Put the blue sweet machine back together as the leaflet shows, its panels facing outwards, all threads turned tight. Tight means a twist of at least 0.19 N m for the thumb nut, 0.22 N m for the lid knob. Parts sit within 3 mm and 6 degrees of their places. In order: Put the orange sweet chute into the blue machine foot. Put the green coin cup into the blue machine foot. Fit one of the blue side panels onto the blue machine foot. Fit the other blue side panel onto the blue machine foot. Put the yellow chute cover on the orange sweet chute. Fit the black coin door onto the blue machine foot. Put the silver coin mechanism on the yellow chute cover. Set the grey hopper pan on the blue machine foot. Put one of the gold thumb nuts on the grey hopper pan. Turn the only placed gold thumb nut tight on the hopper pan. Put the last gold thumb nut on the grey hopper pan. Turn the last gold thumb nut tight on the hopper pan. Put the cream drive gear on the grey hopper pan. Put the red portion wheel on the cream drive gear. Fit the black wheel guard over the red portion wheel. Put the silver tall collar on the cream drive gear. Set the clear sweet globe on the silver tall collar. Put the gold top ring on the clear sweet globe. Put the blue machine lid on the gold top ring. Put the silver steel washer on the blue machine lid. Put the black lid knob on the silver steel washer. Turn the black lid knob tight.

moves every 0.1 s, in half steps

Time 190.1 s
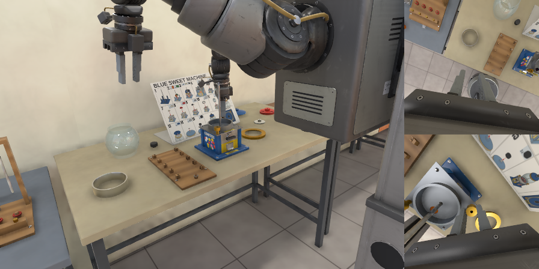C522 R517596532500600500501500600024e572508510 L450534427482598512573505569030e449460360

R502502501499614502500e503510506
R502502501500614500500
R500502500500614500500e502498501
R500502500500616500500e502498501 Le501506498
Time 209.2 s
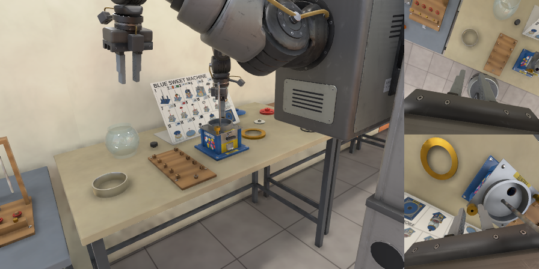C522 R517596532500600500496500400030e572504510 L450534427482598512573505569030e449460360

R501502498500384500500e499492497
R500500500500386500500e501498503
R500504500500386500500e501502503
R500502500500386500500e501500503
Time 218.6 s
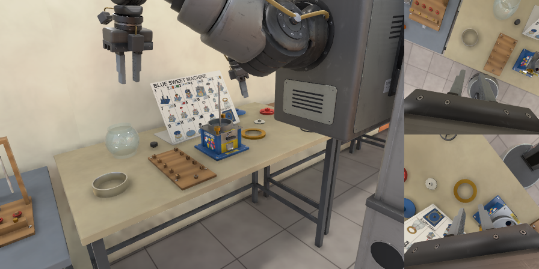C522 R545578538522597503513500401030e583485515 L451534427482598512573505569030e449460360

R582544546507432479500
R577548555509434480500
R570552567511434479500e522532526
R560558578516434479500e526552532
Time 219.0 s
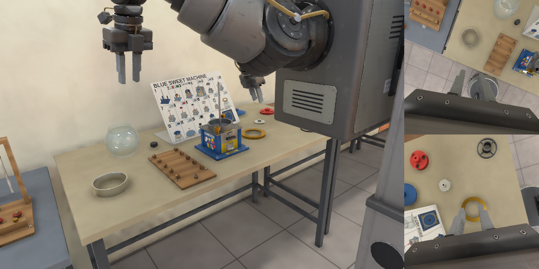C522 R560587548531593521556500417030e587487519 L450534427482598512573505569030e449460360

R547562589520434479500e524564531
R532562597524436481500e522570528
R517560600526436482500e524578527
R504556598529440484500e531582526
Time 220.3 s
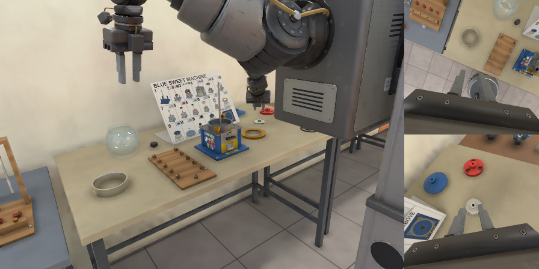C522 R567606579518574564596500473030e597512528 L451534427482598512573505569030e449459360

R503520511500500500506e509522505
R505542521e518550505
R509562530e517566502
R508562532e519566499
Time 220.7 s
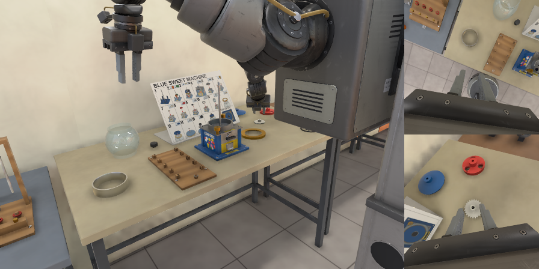C522 R568613584518574564596499473036e599519528 L451534427482598512573505569030e449459360

R506560526e514564496
R506544522502498501500
R505536516
R504530514
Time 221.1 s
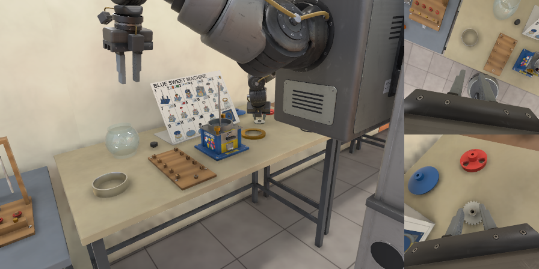C522 R569622588518574565596500474036e601530527 L451534427482598512573505569030e449460360

hold
R501508503
hold
hold
R500502500500500500464
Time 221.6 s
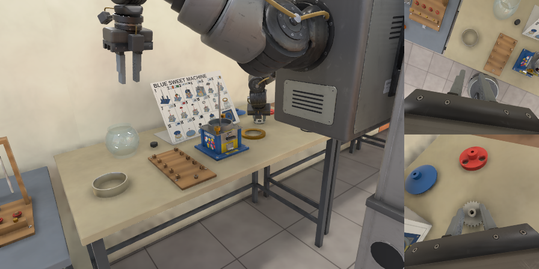C522 R569624588518574565597500474036e601532527 L451534427482598512573505569030e449460360

hold
hold
hold
hold
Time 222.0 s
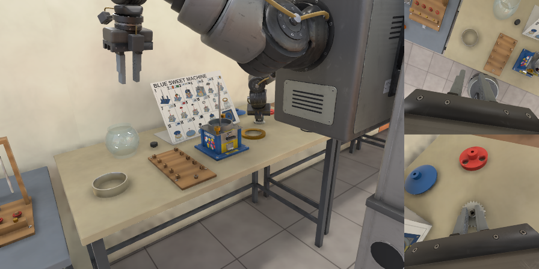C522 R569624588518574565597500474016e600532527 L451534427482598512573505569030e449460360

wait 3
R499482497500496500500
R497460494500488500500
R489438483500476500500e555444532
R483426468500464500500
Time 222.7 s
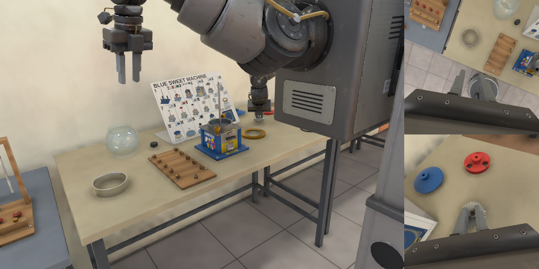C522 R568617587513574566598500482016e605525530 L450534427482598512573505569030e449460360

R475416450500456500500
R466412436500454500500
R460412426498456499500
R456416422498460499500
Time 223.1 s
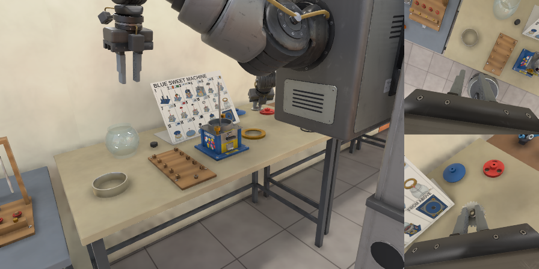C522 R562600575492574567599500512016e616510534 L451534427482598512573505569030e449460360

R452422420500464500500
R452424417500466500500
R448426415500470500500e483438489
R448430415498472499500e472440485
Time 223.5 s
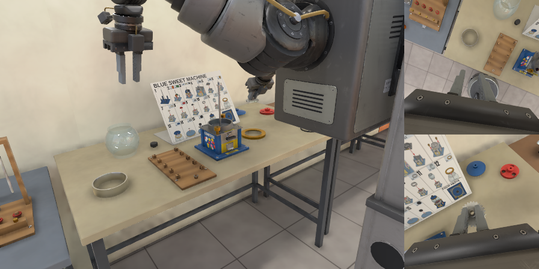C522 R552584559477574563594500534016e617499534 L451534427482598512573505569030e449460360

R448432415498474499500e463440480
R447430412500474500500e460432474
R450430412500476500500e459432471
R452432413500476500500e462436468
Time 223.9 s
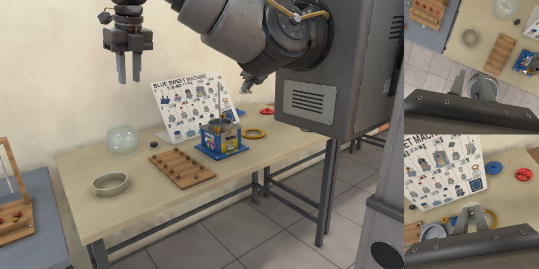C522 R542570542466574558586500550016e609486529 L451534427482598512573505569030e449460360

R449432413500476500500e463440467
R446436414500474500500e466446466
R443436417498472499500e471452469
R444440422498472499500e478456470
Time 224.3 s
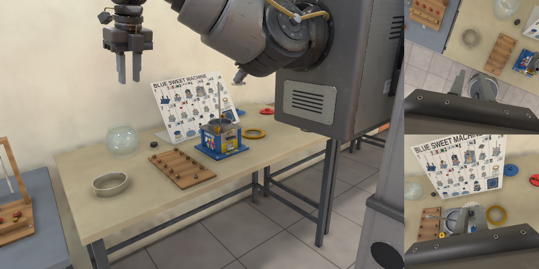C522 R532556525457574551576500565016e602475523 L451534427482598512573505569030e449460360

R454450439500476500500
R467464455500482500500
R481480476500490500500
R492492489500494500500
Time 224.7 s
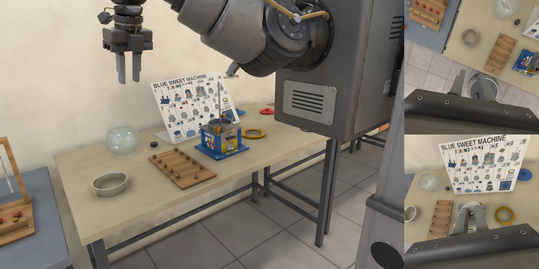C522 R524548516451574545567499574016e600469519 L450534427482598512573505569030e449460360

hold
hold
hold
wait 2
R483504498
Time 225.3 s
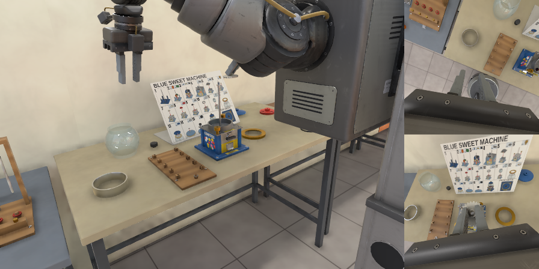C522 R524548515450574545566499575016e600469519 L451534427482598512573505569030e449460360

R464506494
R450508491
R449508493
R460512494499500502500
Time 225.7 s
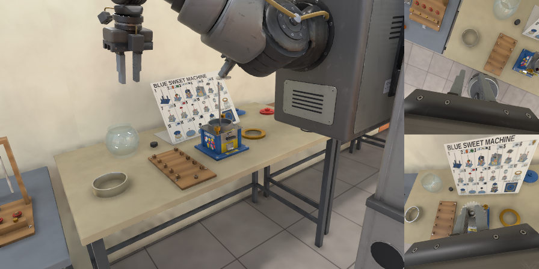C522 R516549514450574545567499575016e594471516 L450534427482598512573505569030e449460360

R473516495
R488518498
R496516500
R500514500
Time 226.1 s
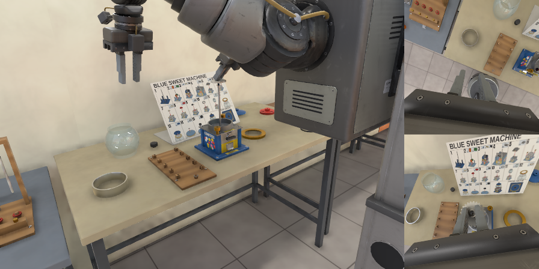C522 R512552514450574545567500575016e590474516 L451534427482598512573505569030e449460360

R500514500
hold
R502506501
hold
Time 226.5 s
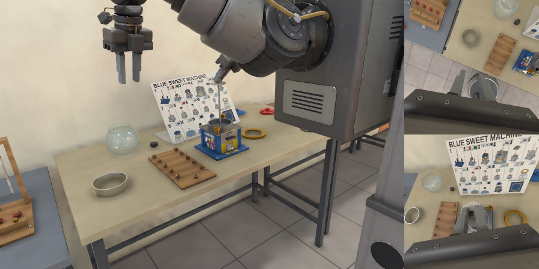C522 R512554514450574545567500575016e590475516 L450534427482598512573505569030e449460360

hold
hold
R502506501496500503500
R504510505492500507500
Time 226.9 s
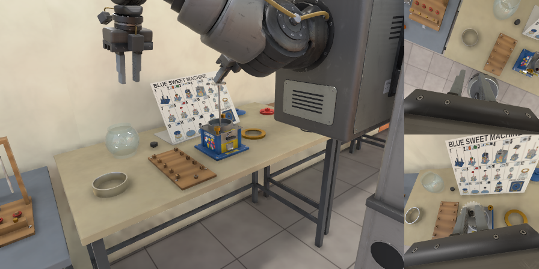C522 R512554514449574544567502575016e590476517 L450534427482598512573505569030e449460360

R504514505
R504514505
R503516504
R501516503505502496500
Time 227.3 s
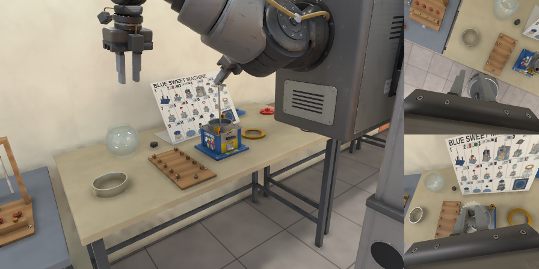C522 R512556514447574542566505575016e593478519 L450534427482598512573505569030e449460360

hold
hold
hold
R502526501e493510501
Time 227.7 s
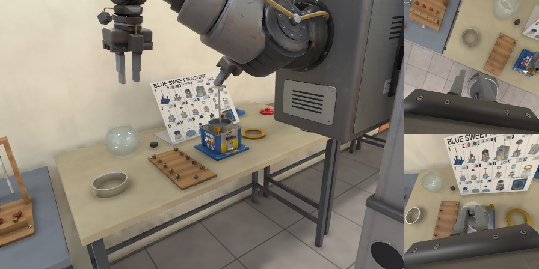C522 R512557514448574543567503574016e591479518 L450534427482598512573505569030e449460360

R502550501
R502570501501500498500
R502574501
R502574501
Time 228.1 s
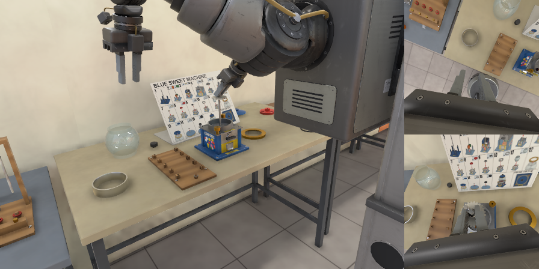C522 R512570514449574543567503574016e588486519 L450534427482598512573505569030e449460360

R502574501503500499500
R502572501
R500574500
R500574500501500498500e485552499
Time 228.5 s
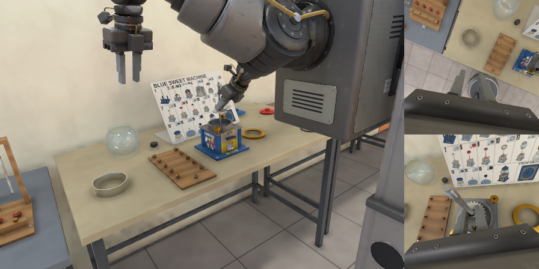C522 R512584514449574544567502574016e585497520 L451534427482598512573505569030e449460360

R500572500e484546496
R500564500501500498500e488542496
R501560498
R501544498
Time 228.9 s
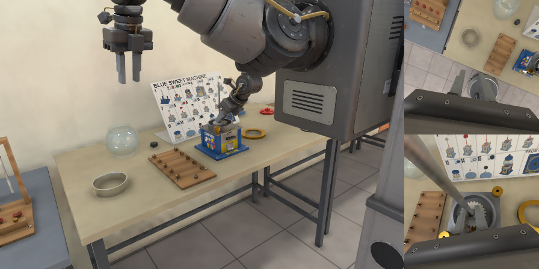C522 R512596514450574545567500574016e583506519 L450534427482598512573505569030e449460360

R501532498
R500514500
hold
hold
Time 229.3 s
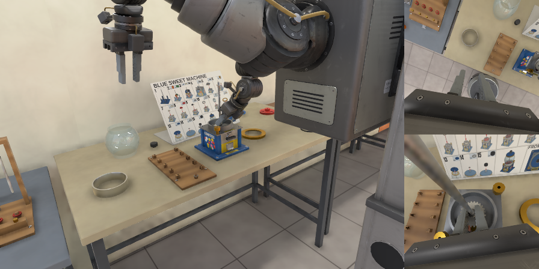C522 R512598514450574545567500574016e583509519 L451534427482598512573505569030e449460360

hold
R500504500500500500511
hold
hold
hold
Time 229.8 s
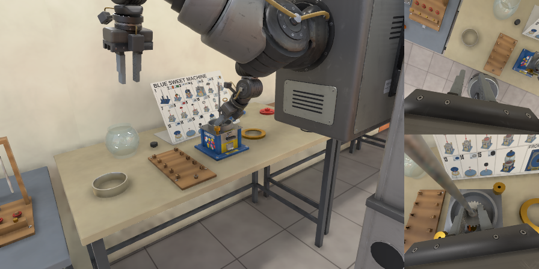C522 R512599514450574545567500574027e583509519 L451534427482598512573505569030e449460360

hold
hold
R511484492
R523464483
R530448473
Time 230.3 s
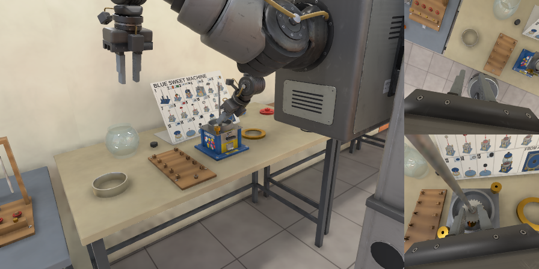C522 R515594512450574544567501574027e583507519 L450534427482598512573505569030e449460360

R536446472
R543450480
R551458494501502498500
R565470510501504498500
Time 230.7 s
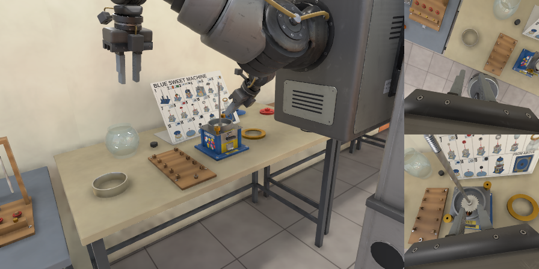C522 R523584508450574545567500574027e585498520 L450534427482598512573505569030e449460360

R576480527e548468526
R588494547500504500500e577486544
R594506562500504500500e605500554
R596516570500504500500
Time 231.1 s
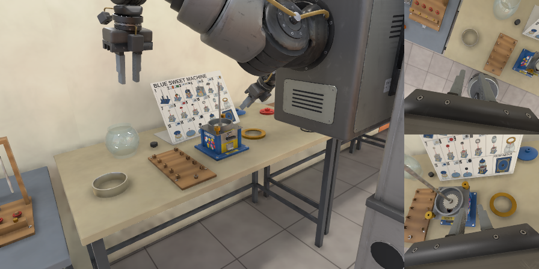C522 R541583517451574546569500572027e598495527 L450534427482598512573505569030e449460360

R594522571500504500500
R593526573500506500500
R590532573500506500500
R587534574500508500500e659550517
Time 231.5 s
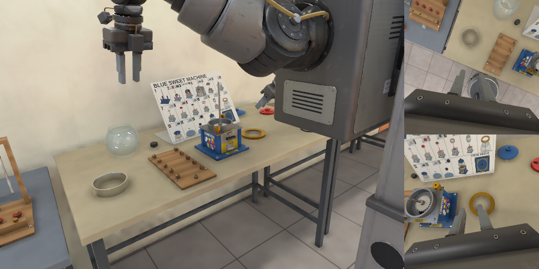C522 R559588532453574548572500570027e628503536 L450534427482598512573505569030e449460360

R587534574500508500500e653542503
R586534572500510500500
R585532566500510500500
R573526555500510500500
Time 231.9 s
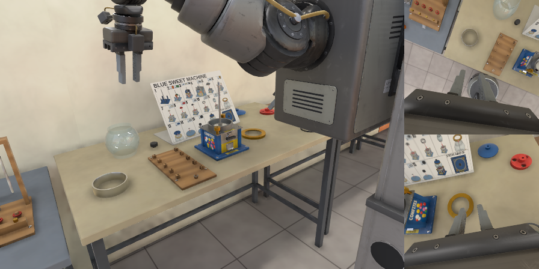C522 R576595545457574551576500564027e656511535 L451534427482598512573505569030e449460360

R556518539
R530510521500504500500
hold
hold
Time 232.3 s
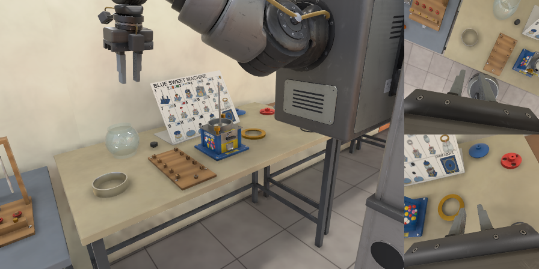C522 R581596549458574552578500562027e665513533 L451534427482598512573505569030e449460360

hold
hold
B504500504
B516500515
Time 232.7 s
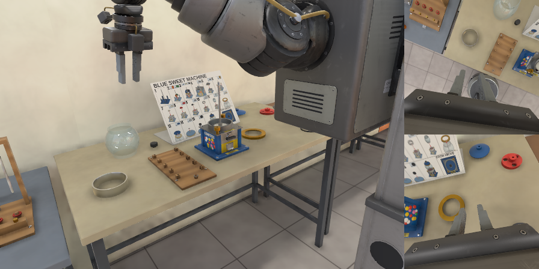C522 R580596550458574552578500563027e665513533 L450534426482598512572505569030e449460360

B533501529
L491508504 B546502541
R489510508 B553502547
B549502543
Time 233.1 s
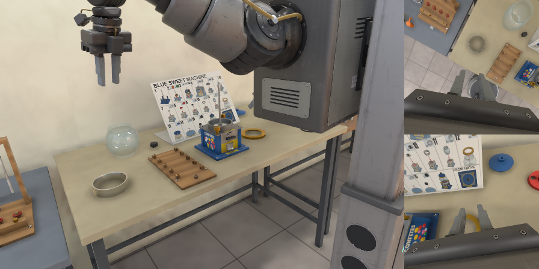C522 R549597563452575547570500572027e640513554 L435535426481598509564505577030e443460358

L502500496 B540501536
B524501522
hold
R509496496 L508496498
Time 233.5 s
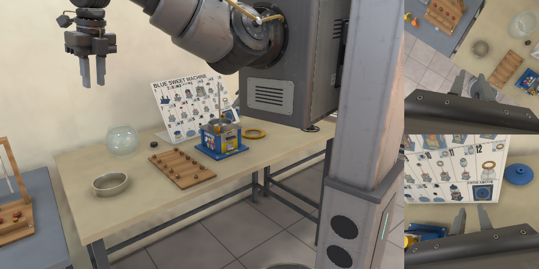C522 R535597567450575544566500575027e621513566 L429534424481598508559505580030e439460357

hold
hold
hold
L497504501
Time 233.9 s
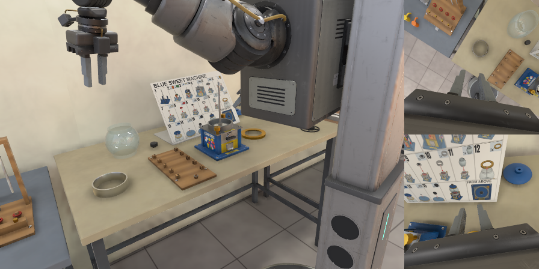C522 R536596567450574544566500575027e622513566 L429534424481598508559505580030e439460358

hold
hold
hold
hold
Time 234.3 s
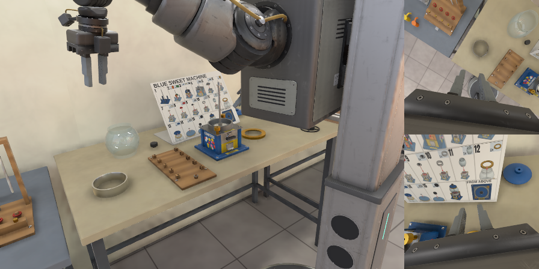C522 R536596567450574544566500575027e622513566 L429534424480598508559505580030e439460358

hold
R517504516500502500519
R538506534
R561510556500504500500
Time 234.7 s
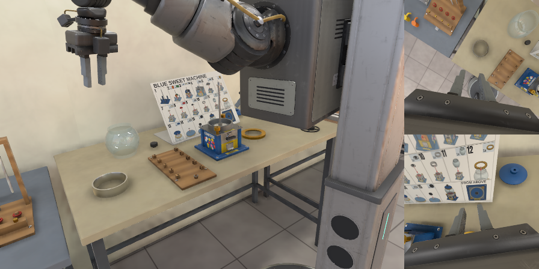C522 R541597571450574545567500575034e627514565 L429534424481598508559505580030e439460358

R573512567500506500500
R580512575500508500500
R582512576500508500500e586498476
R584512577500506500500e576494473
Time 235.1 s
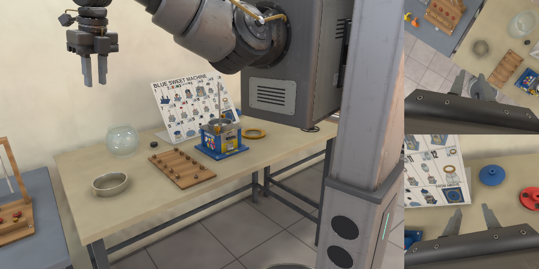C522 R556599586453575547570500571046e644515560 L429534424481598508559505580030e439460358

R584512577500506500500
R585512578500506500500
R584514577500508500500
R583512579502508501500
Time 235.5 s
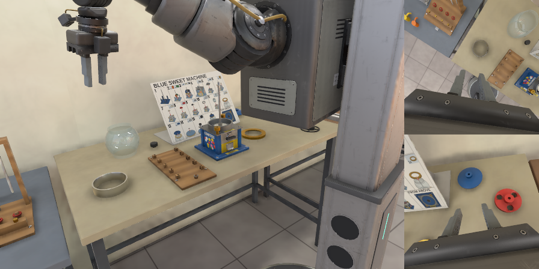C522 R573601601455575549573500568046e656515555 L429534424480598508559505580030e439460358

R581512578502508501500
R581512573500508500500
R577512571500506500500
R561508556500504500500
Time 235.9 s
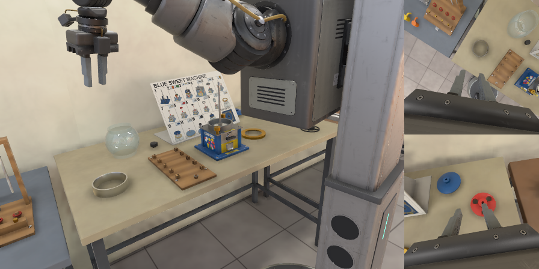C522 R588603615457574551576500565046e662516551 L429534424480598508559505580030e439460358

R543508539500504500500
R523504521
R510504510
hold
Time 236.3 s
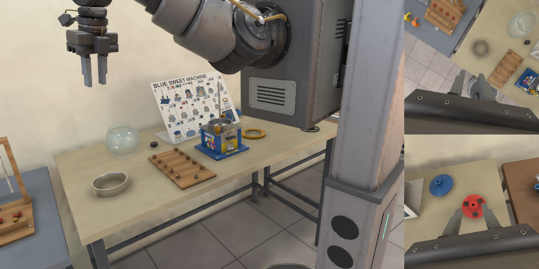C522 R593604619457574551577500564046e663516551 L429534424480598508559505580030e439460358

hold
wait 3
R492520507
R484542517
R478560524
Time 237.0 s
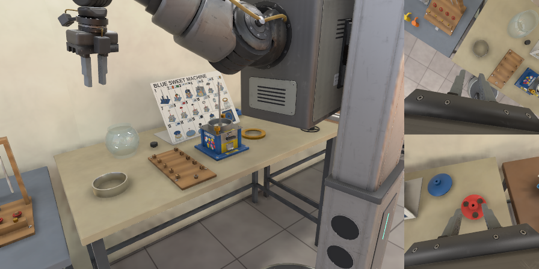C522 R592607621457574551577500564046e659517553 L429534424480598509559505580030e439460358

R477564526
R481556522503500499500
R487544516
R491534513
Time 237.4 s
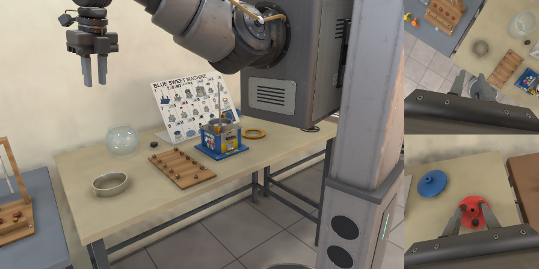C522 R588618625458574552577500564046e650523557 L429534424480598508559505580030e439460358

R492528511
R494520506
hold
hold
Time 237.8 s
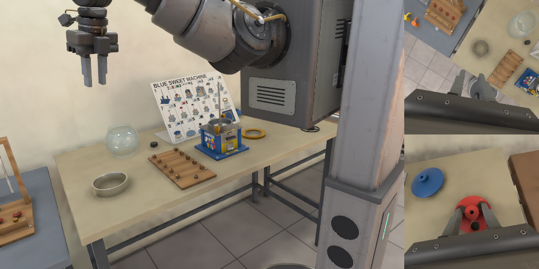C522 R587622627458574552577499564046e647526558 L429534424481598508559505580030e439460358

R498500499
hold
hold
R500502500500500500460
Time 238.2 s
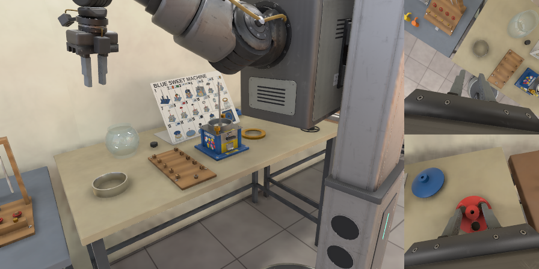C522 R587622627458574552577499564046e647526558 L429534424480598508559505580030e439460358

R500502500500500500460
R500500500500500500460
R500502500500500500470
hold
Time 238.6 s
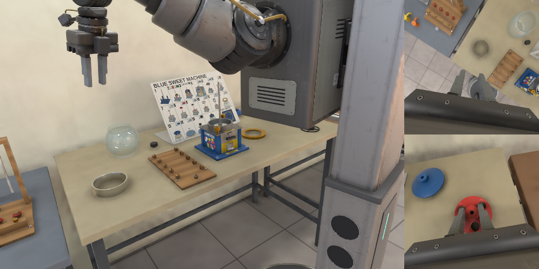C522 R587622627458574552577499564029e647526558 L429534424480598508559505580030e439460358

hold
R499480497500496500500
R496458491500492500500
R487434477500482500500
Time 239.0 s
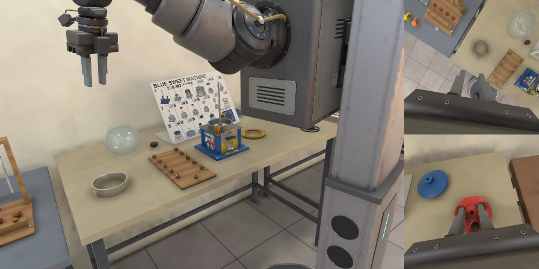C522 R586617626456574551575499566029e649524557 L429534424480598508559505580030e439460358

R476422460500472500500
R463416442500464500500
R455416428499458502500
R447422417499456502500
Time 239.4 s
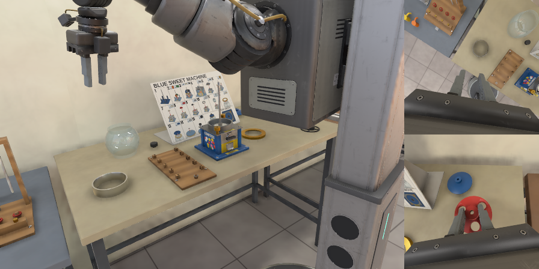C522 R579600614445574538556499583029e657516554 L429534424480598508559505580030e439460358

R444430411498454499500
R441436402498454499500
R440440400500452500500e509478496
R440446397500454500500e502478501
